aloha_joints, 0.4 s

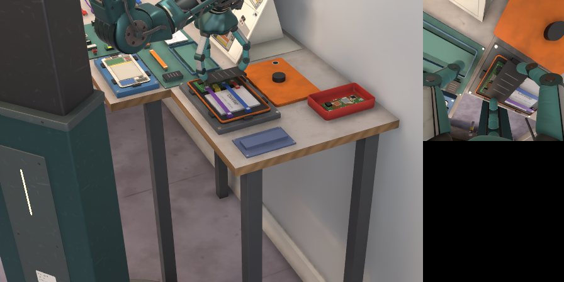R joints 25 5 97 38 -89 109, 426 -85 57, 0 -1 -100, -64 -76 0, 103, tips 0 -67 152, 49 28 153, -48 28 153. Torso joints 770. Base. Camera -898 -744 836, 74 38 -56, 44 -90 -4
[0.430, 0.094, 1.686, 0.664, -1.559, 1.907, 0.70, 0.000, -0.067, 0.152, 0.049, 0.028, 0.153, -0.048, 0.028, 0.153, 0.770, 0.000, 0.000, 0.000]

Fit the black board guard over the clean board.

[0.395, 0.057, 1.682, 0.661, -1.507, 1.911, 0.60, 0.000, -0.067, 0.152, 0.030, 0.017, 0.151, -0.030, 0.017, 0.151, 0.770, 0.000, 0.000, 0.000]
